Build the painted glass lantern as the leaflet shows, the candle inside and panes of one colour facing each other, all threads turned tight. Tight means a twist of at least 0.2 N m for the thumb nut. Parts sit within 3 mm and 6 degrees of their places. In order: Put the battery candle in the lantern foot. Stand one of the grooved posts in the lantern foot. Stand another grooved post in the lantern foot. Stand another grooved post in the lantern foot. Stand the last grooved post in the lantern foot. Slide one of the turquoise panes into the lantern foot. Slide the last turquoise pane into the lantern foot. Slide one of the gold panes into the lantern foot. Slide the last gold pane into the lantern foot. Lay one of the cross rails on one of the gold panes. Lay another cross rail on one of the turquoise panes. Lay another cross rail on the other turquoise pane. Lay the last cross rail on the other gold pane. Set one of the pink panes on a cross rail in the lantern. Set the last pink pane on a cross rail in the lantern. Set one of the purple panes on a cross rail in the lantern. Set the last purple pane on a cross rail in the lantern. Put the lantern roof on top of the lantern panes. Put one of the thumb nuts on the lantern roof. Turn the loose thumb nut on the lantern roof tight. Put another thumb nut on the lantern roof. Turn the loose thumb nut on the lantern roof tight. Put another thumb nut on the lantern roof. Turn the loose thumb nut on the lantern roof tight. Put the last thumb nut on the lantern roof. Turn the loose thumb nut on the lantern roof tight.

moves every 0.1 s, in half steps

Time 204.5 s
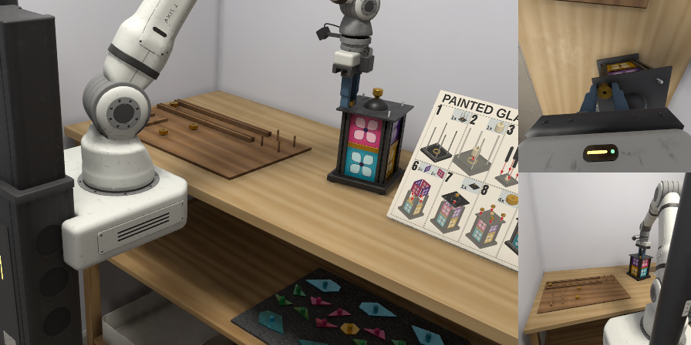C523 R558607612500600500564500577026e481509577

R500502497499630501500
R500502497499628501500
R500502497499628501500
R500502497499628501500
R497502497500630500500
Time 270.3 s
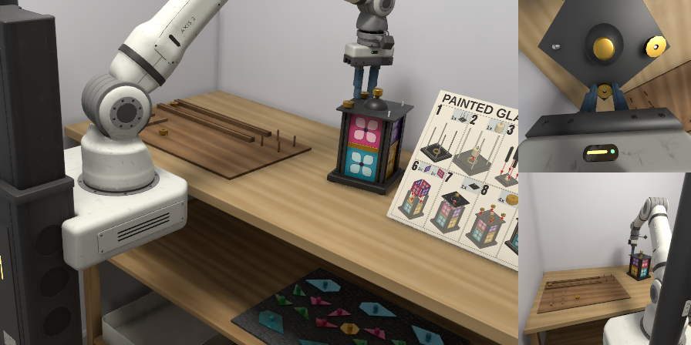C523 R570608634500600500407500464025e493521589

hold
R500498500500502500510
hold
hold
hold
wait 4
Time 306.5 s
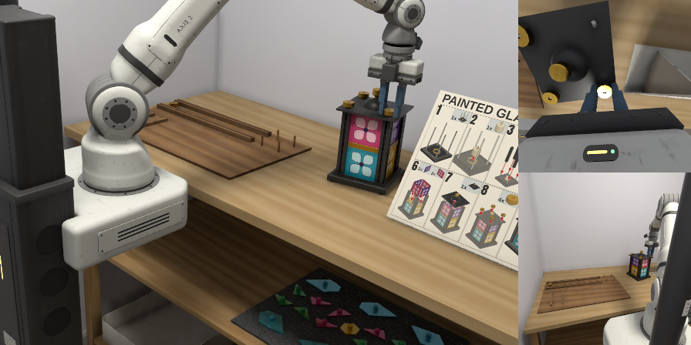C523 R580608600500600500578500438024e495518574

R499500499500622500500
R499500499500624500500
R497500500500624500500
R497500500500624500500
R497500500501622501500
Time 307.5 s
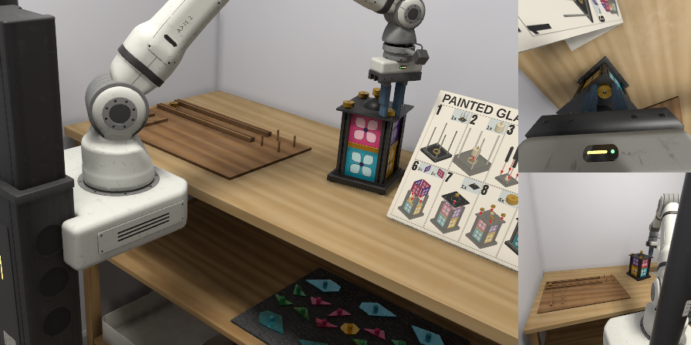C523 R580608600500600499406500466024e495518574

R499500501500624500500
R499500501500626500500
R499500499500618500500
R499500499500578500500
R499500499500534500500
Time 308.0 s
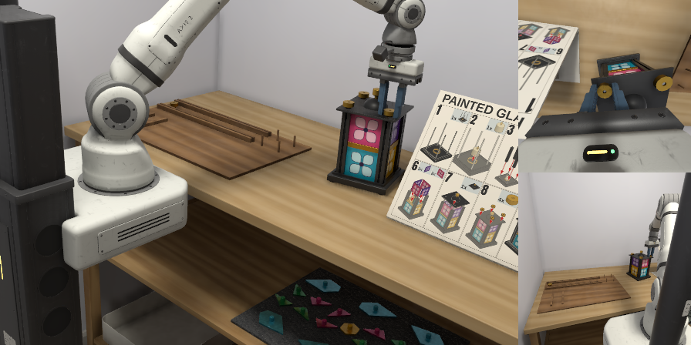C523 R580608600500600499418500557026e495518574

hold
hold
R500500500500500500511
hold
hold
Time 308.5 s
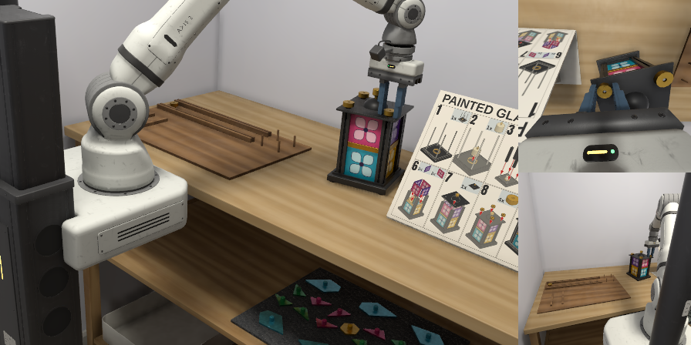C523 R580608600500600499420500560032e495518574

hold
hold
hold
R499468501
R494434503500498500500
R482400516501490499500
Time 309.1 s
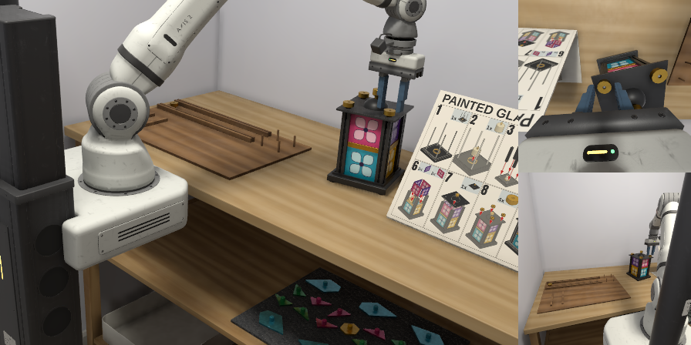C523 R579602600500600499420500560036e494516574

R463392531500480500503
R440404557500464500500
R419432578500452500500
R405464589500444500500
R401486594499440501500
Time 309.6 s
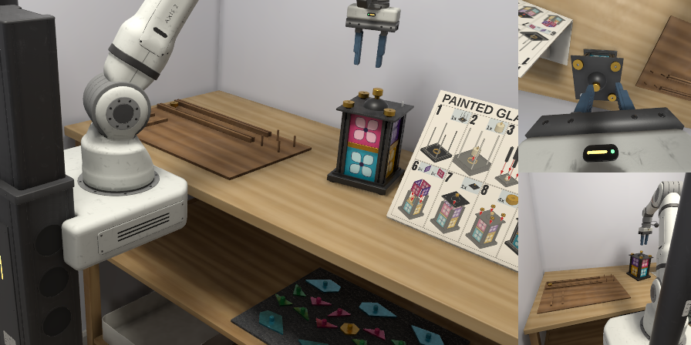C523 R564582615501600500405501531039e480508576

R401502594500436503500
R403514595501436501500
R401522594501436501500
R401528594500438500500
R401532594500438500500
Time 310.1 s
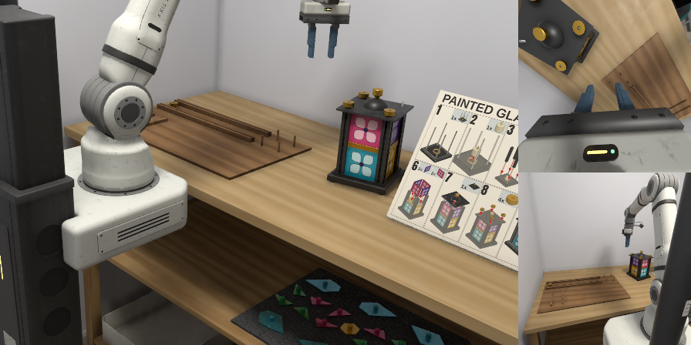C523 R539586639501600499403500476039e468505583

R402536592501438501500
R404538591501436501500
R405542592501438501500
R405544592501438501500
R405546592500438503500
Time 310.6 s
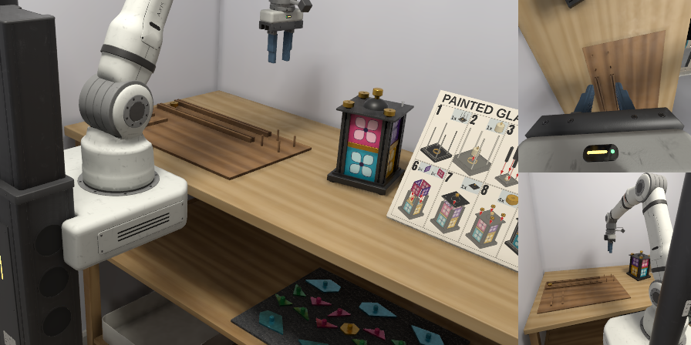C523 R515596663501600500430500429039e462506592

R407546591500436500500
R407548591500438500500
R405548589501438501500
R405548589501438501500
R408548589501436501500
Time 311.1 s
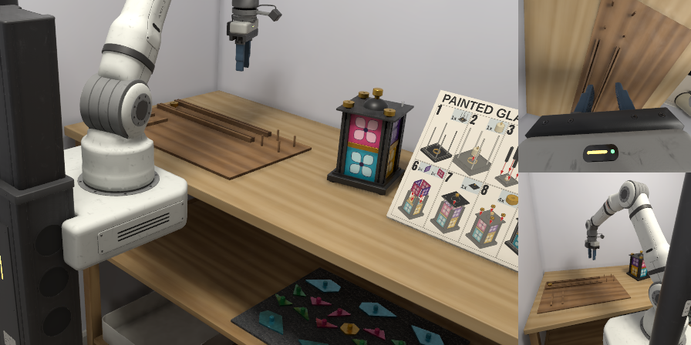C523 R492608686500600499477499403039e457513607

R407548591501436501500
R408550589501438501500
R407550591501438501500
R408552589501438501500
R408552589501438501500
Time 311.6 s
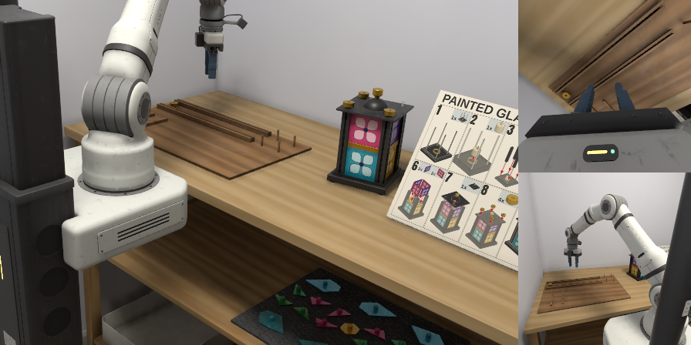C523 R471619707500600499527499404039e449525625

R409554588503438500500
R409556588503440500500
R411562586500450500500
R416564583500462500500
R435560565501478501500
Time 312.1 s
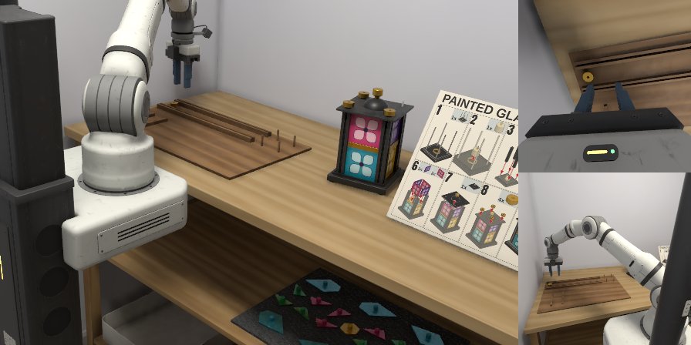C523 R446635731500600499571499430039e439547643

R457550542501490501500
R481528521
R493512507
hold
hold
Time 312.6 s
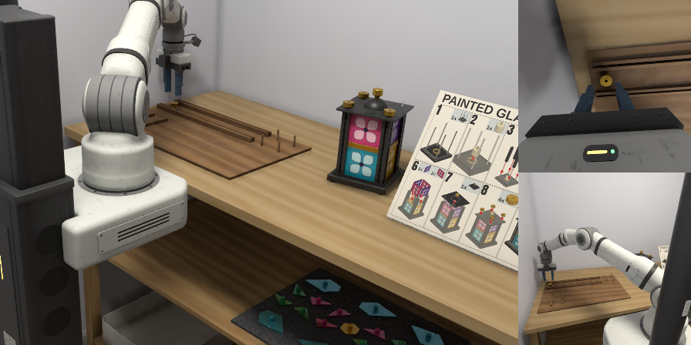C523 R440642737500600500574500433039e436557647

hold
R504520498
R507542498
R507556498
R503548500501500499500
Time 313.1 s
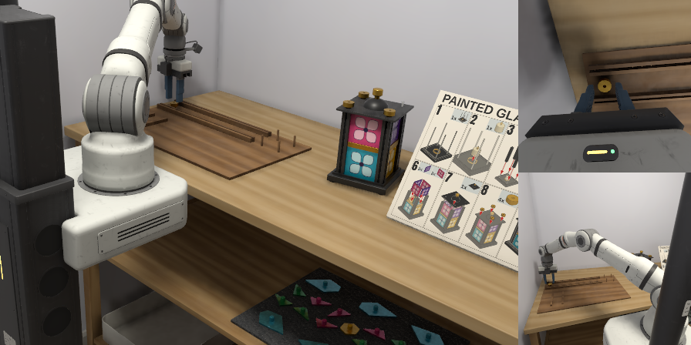C523 R441649736500600500574500433039e437559648

R499530499
hold
hold
R501498501500500500461
hold
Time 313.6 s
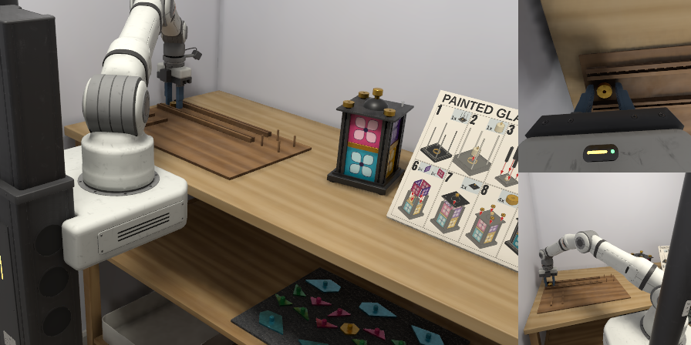C523 R441653736500600500574500433039e437561649

hold
hold
hold
hold
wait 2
R503470497
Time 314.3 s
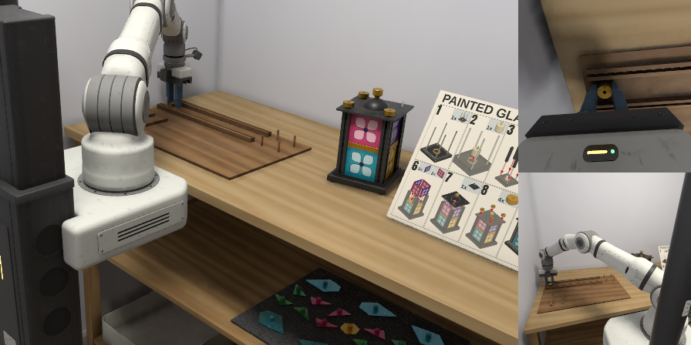C523 R441653736500600500574500433025e437561649

R509442490
R535414470500494500500
R563410449500484500500
R585410434500472500500
R594414426499464501500
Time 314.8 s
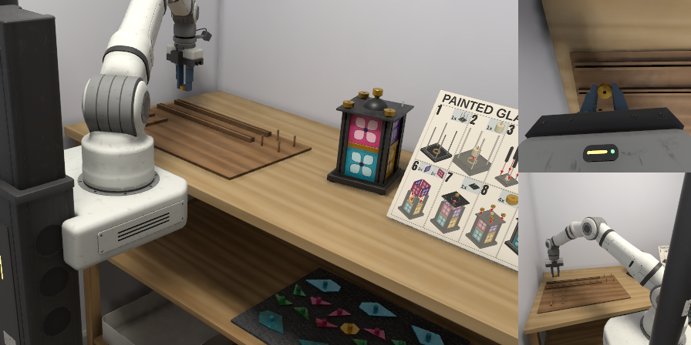C523 R452634728500600501581500441025e442543640

R595420425497456500500
R597422423499450499500
R598426422499448499500
R600426420500450500500
R601428422500450500500
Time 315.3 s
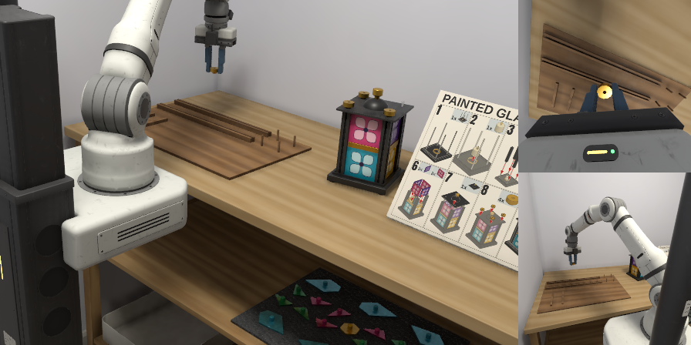C523 R473617710500600500597500474025e452524623

R601428422499448499500
R602430420499448499500
R602432420499448499500
R602432420499450499500
R601430422499450499500
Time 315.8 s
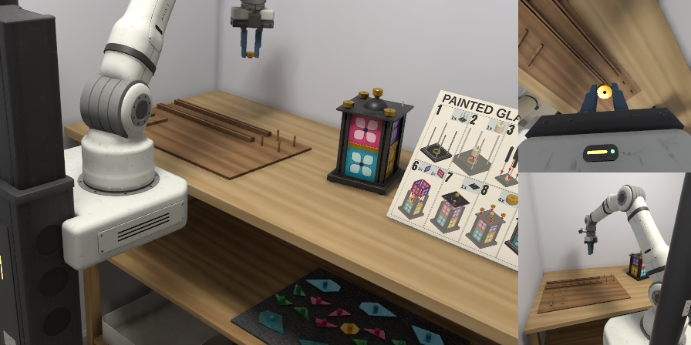C523 R501598688500600500597500523025e460514608

R601432422500450500500
R602434420500448500500
R604436419499448499500
R605438420499450499500
R607442418499450499500
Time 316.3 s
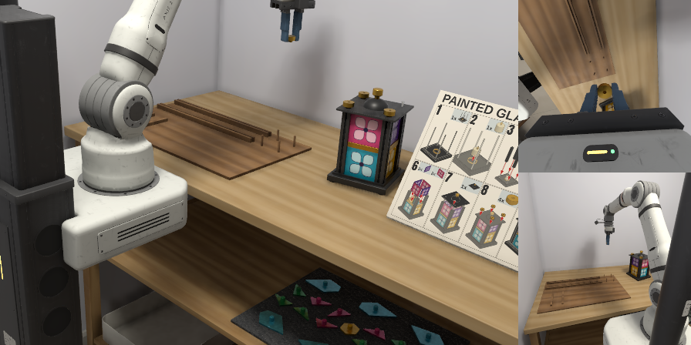C523 R527581668500600500578500562025e468510596

R608446417501450499500
R606452416501448499500
R609458415500448500500
R611468414499448499500
R613480414499450499500
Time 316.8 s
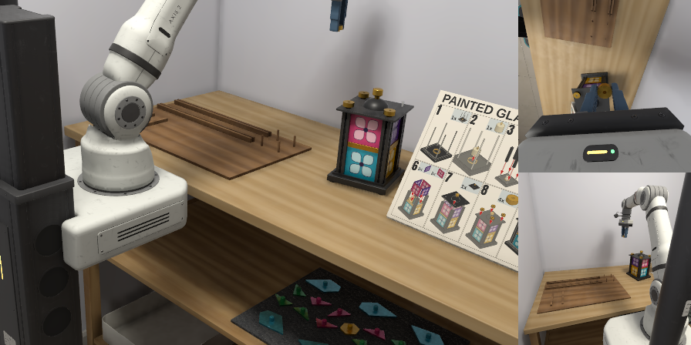C523 R554570646499600500544500590025e480513590

R612498413499450499500
R611518414501450499500
R604552421501450499500
R589580432500452497500
R564610450499458499500
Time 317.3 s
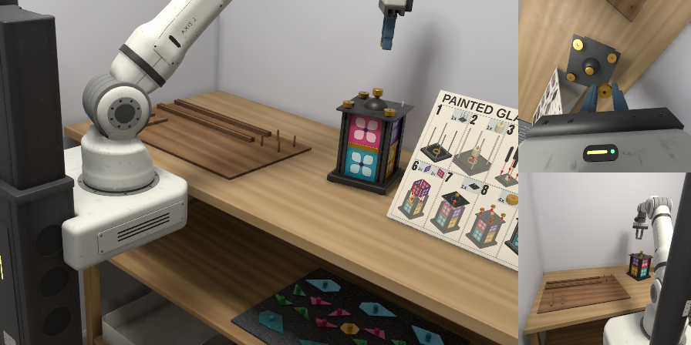C523 R580578626499600500502500600025e496522585

R542622468499468499500
R522612482500482500500
R508586494501492499500
R501546499
R500516500
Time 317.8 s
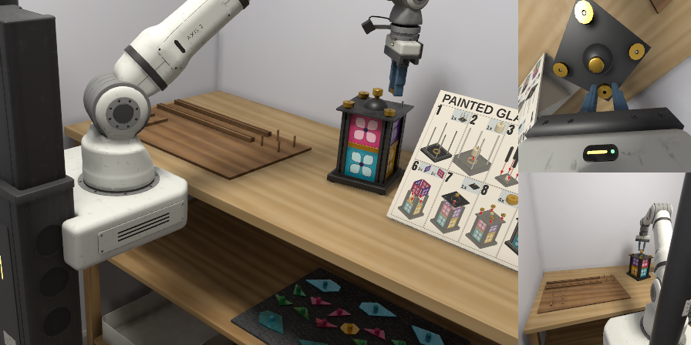C523 R586602621500600500486500599025e502527584

hold
hold
R510500501
R521502503
R529506504499498501500
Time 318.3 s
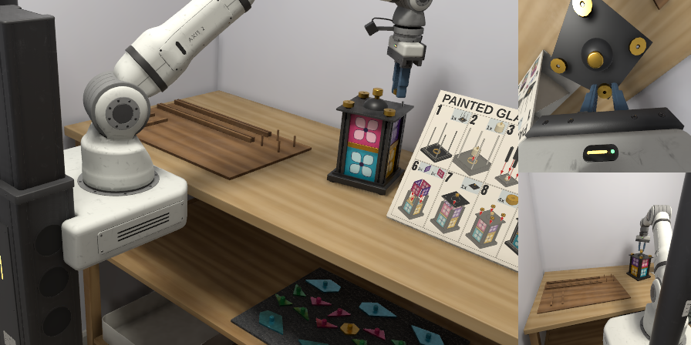C523 R589602621500600500486500599025e503529585

R523508505
R514514502
R506518500
R503522500
R500520500
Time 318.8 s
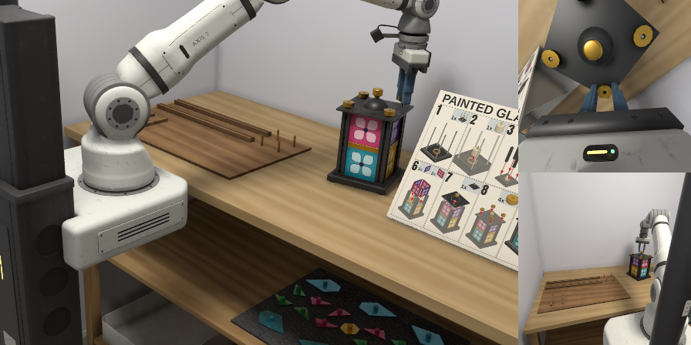C523 R592606622499600500486500599025e507533586

R500512500
hold
hold
R500502500499550499500
R500502500499600499500
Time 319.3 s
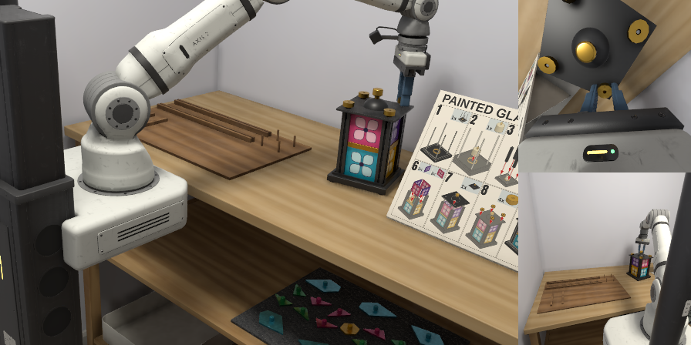C523 R592607622500600500506500600024e507533586

R500502500500626500500
R500502500500628500500
R500502500499628501500
R500502500499630501500
R500502500500628500500
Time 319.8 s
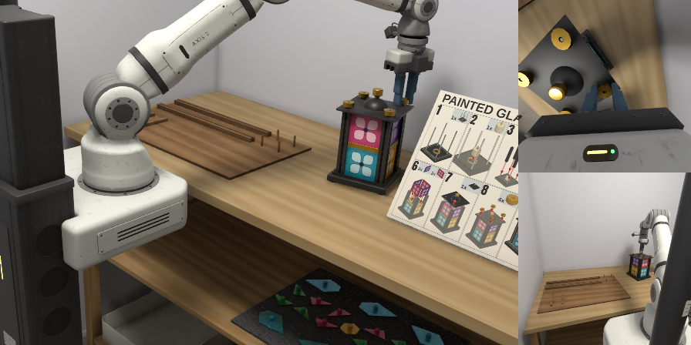C523 R592607622500600500592500539024e507533586

R499502499499628501500
R499502499499628501500
R499502499499628501500
R499502499499628501500
R499502499499628501500
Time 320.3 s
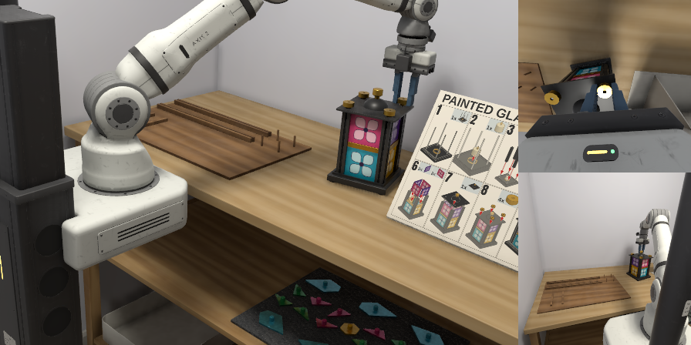C523 R592607622500600500576500435024e507533586

R499502499499628501500
R499502499499628501500
R499502499499628501500
R499502499499628501500
R499502499500628500500
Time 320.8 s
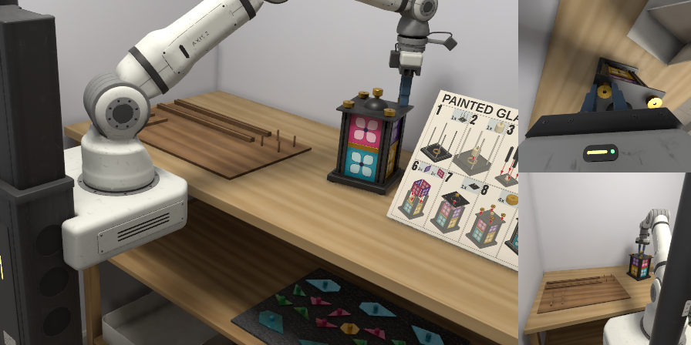C523 R592607622500600500486500401024e507533586

R499502499500628500500
R499502499500626500500
R500502500500626500500
R500502500501628501500
R500502500500628500500
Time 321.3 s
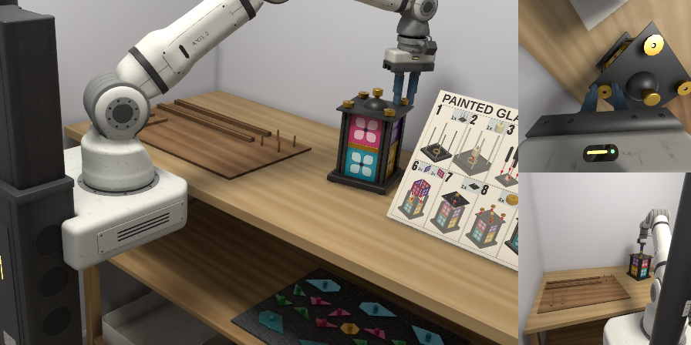C523 R592607622500600500402500478024e507533586

R500502500500628500500
R500502500500628500500
R500502500500628500500
R500502500500620500510
R500502500500578500509
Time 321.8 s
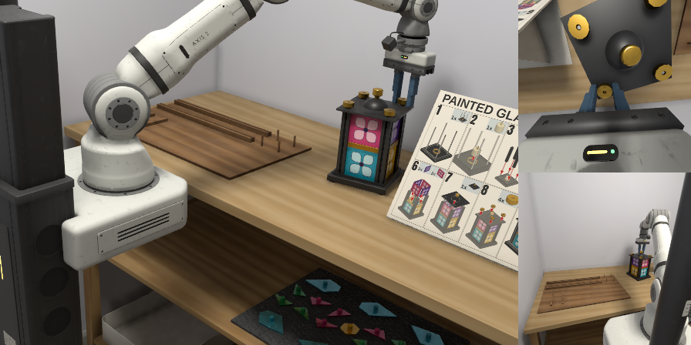C523 R592608622500600499434500575032e507533586

R500502500500534500500
R499498499500506500500
hold
R500498500
hold
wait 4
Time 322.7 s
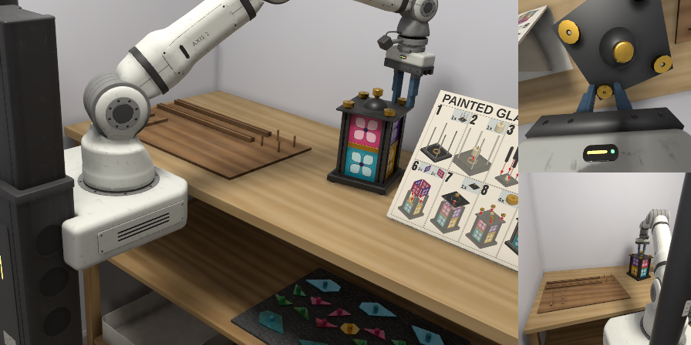C523 R592608622500600499438500579033e507533586

R500500500500454500500
R500500500500406500500
R500500500500380500500
R500500500500378500500
R499498499501378501500
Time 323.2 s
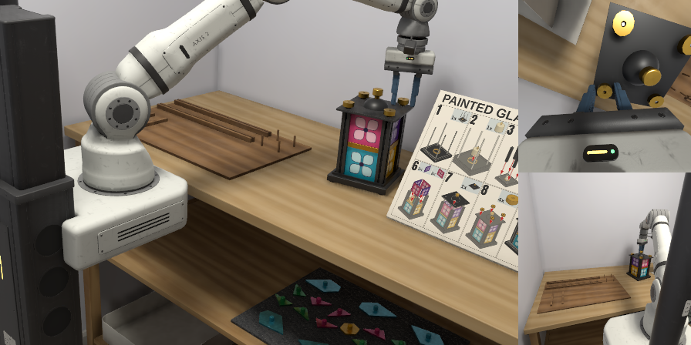C523 R592608622500600499400500508033e507533586

R499498499501378501500
R500498500500378500500
R500500500500378500500
R500500500500378500500
R500500500501380501500
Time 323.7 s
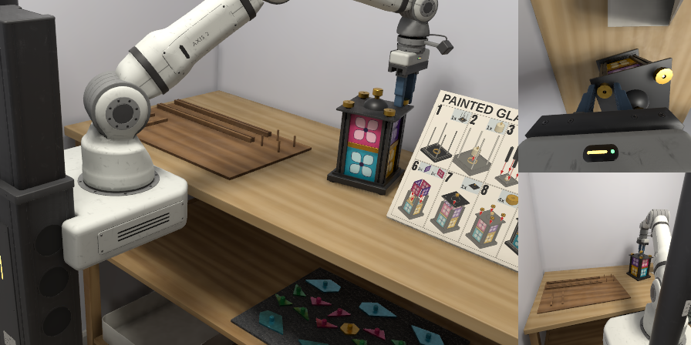C523 R592608622500600499444499417033e507533586

R500498500500378500500
R500498500500378500500
R499500499500378500500
R499500499501380501500
R500500500500378500500
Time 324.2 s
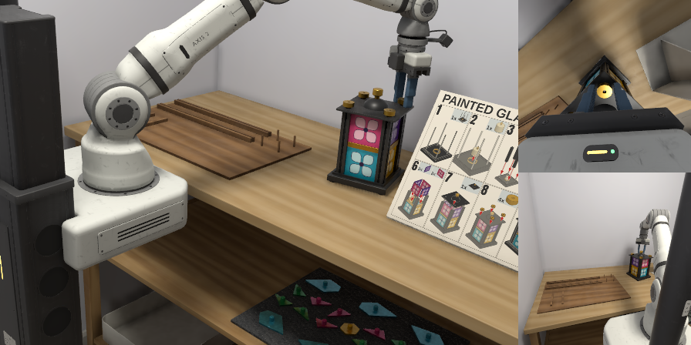C523 R592608622499600500545500411033e507533586

R500498500500378500500
R500498500500378500500
R500498500500378500500
R500500500500378500500
R500500500500378500500
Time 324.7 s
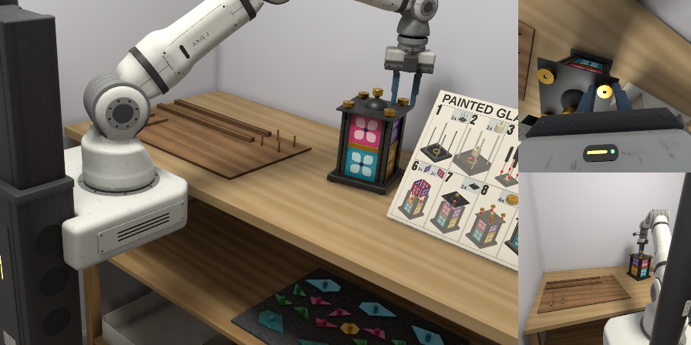C523 R592607622500600499599500485033e507534586

R499500499501378501500
R499500499501378501500
R500500500500380500500
R500498500501380499500
R500498500501378499500
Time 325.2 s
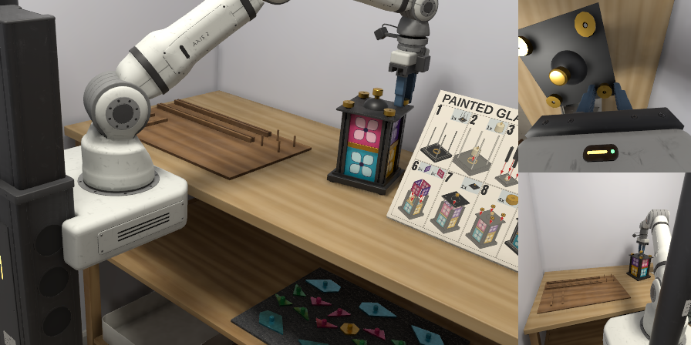C523 R592608622500600500553501585033e507534586

R499498499500386500467
R500500500500424500500
hold
hold
hold
hold
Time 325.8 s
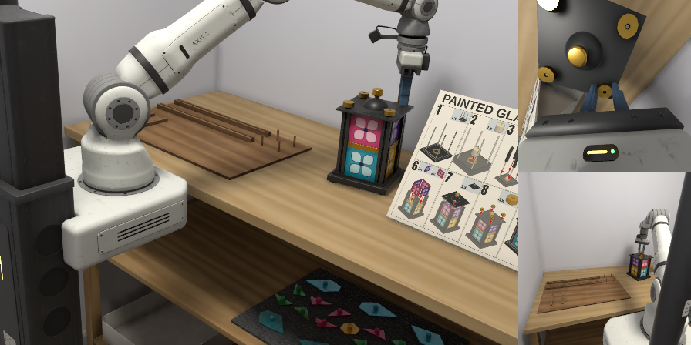C523 R592607622500600499512501599026e507533586

R500500500500546500500
R500500500500594500500
R500500500500620500500
R500500500500622500500
R500500500500622500500
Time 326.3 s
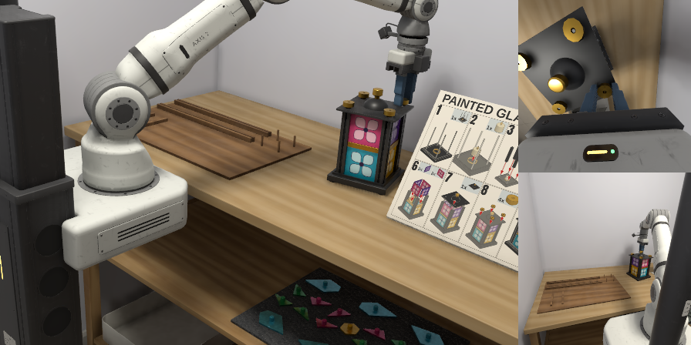C523 R592607622500600500581500558026e507533586

R500500500500622500500
R499500499500622500500
R499500499500622500500
R499500499499622501500
R499500499499622501500
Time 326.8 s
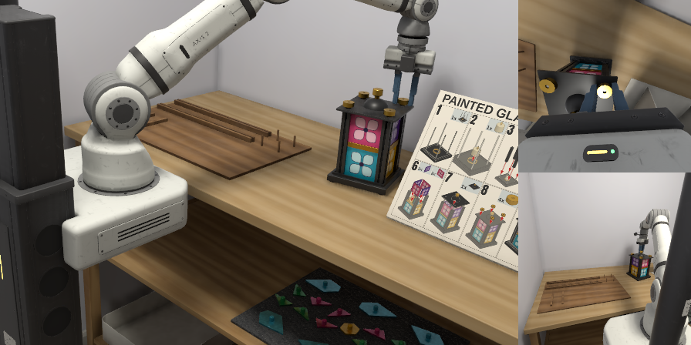C523 R592607622500600500591500457026e507533586

R499500499499622501500
R499500499500622500500
R499500499500622500500
R499500499499622501500
R499500499499622501500
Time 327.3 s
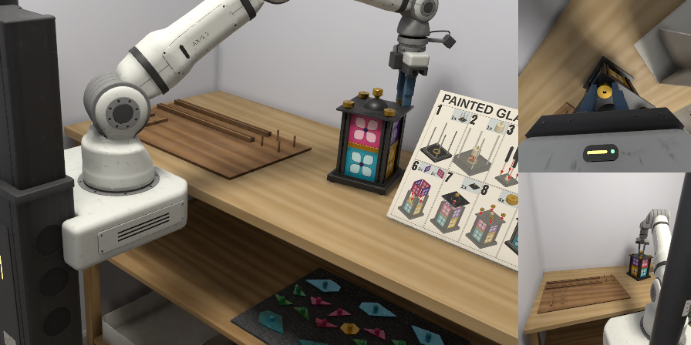C523 R592607622500600500507500400026e507533586

R499500499499620501500
R497500500500620500500
R497500500500622500500
R497500500499622501500
R497500500499622501500
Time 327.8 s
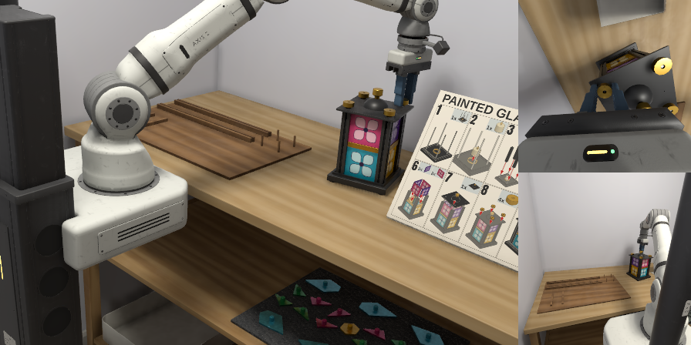C523 R592608622500600500417500444026e507533586

R499500501499622501500
R499500501500622500500
R499500501500622500500
R499500501500622500500
R499500501500622500500
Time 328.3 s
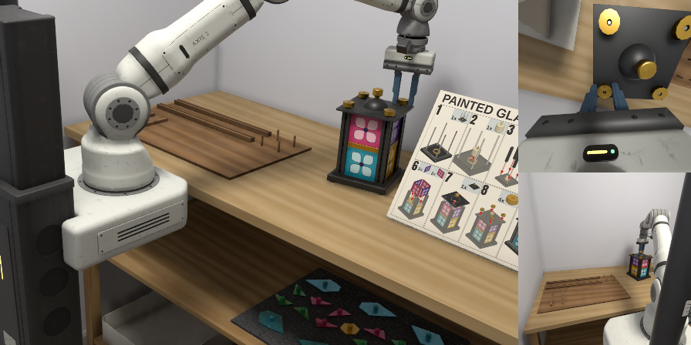C523 R592608622500600500411500545026e507533586

R500500500500614500510
R500500500500574500507
R500500500500532500500
hold
hold
hold
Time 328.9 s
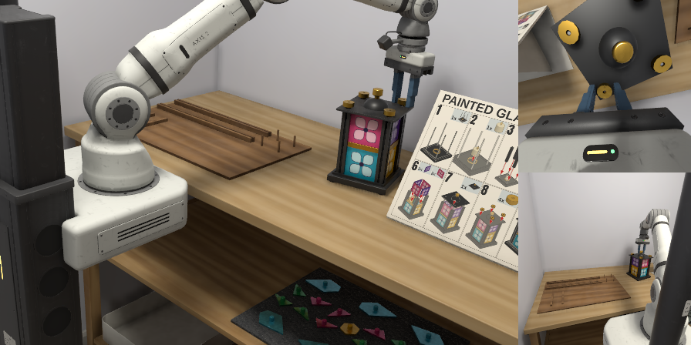C523 R592608622500600500439500579033e507533586

R500500500500452500500
R500500500500406500500
R500500500500380500500
R500498500500378500500
R500498500500378500500
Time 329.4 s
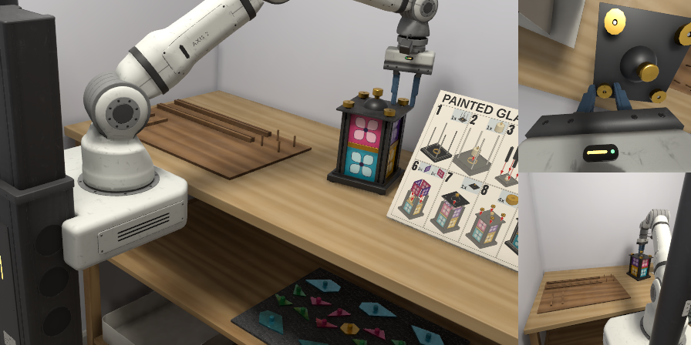C523 R592608622500600500402500518033e507533586

R500498500500378500500
R499500499500378500500
R499500499500378500500
R500500500501378501500
R500500500501378501500
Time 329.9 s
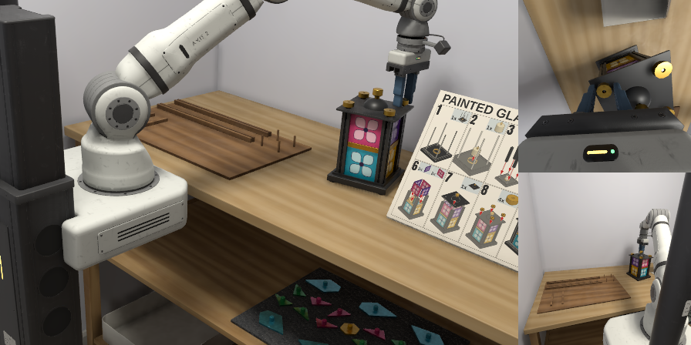C523 R592608622500600499428500430033e507533586

R500500500500378500500
R499498499500380500500
R500498500500380500500
R500500500500378500500
R500500500500378500500
